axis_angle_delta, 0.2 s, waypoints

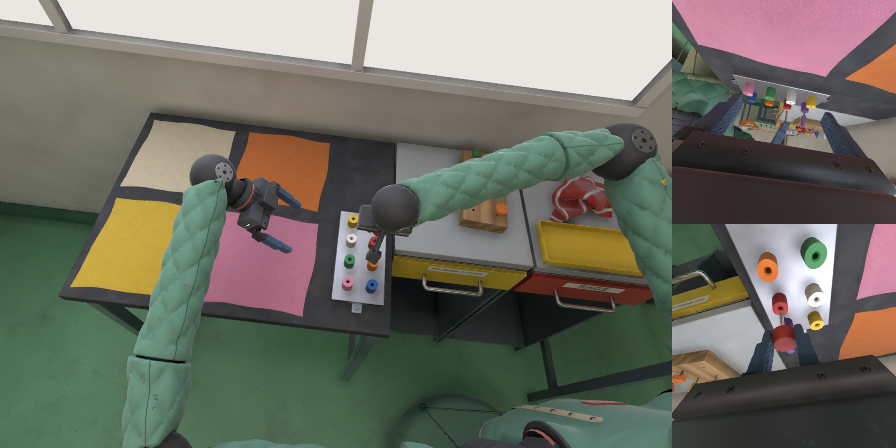R 599 312 952, 33 -10 -94, 31 95 0, 29. L 631 516 963, -22 -67 -70, 95 -31 0, 110. Base. Camera 196 549 1709, 49 -16 -86, -19 -98 7

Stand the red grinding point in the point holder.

right position: -0.1 0.1 -0.9; rotation: -0.68 0.71 0.16 0.4; gripper: 2.4
left position: 0.0 0.0 0.0; rotation: 0.85 -0.14 0.50 0.7
base: 0.0 0.0 0.0
